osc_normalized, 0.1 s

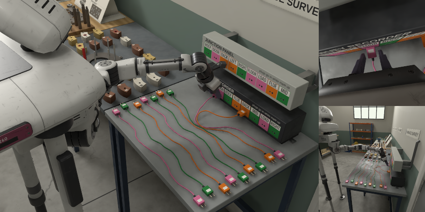R 922 1 53, 49 -7 -87, -16 -99 0, 38. Base. Camera -122 -757 941, 54 58 -60, 73 -68 0

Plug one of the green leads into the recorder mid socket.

[-0.031, 0.024, 0.043, -0.001, 0.001, 0.083, 0.31, 0.000, 0.000, 0.000]
